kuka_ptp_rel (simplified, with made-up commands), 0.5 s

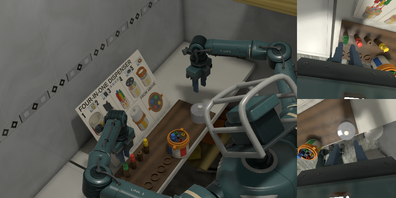R joints 115 39 -115 75 -69 87 23, 549 -270 190, -1 0 -100, 13 -99 0, 38. L joints 103 32 -106 85 102 -81 66, 522 156 122, 0 -1 -100, 26 -97 1, 19. Torso joints 337. Base. Camera -467 706 1450, 60 -42 -68, -64 -76 -9

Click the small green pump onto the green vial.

R: PTP_REL {A1 0.00, A2 -0.07, A3 0.00, A4 0.00, A5 0.00, A6 0.00, A7 0.06}
L: PTP_REL {A1 -1.03, A2 0.49, A3 -0.43, A4 0.28, A5 -0.92, A6 0.98, A7 -0.24}
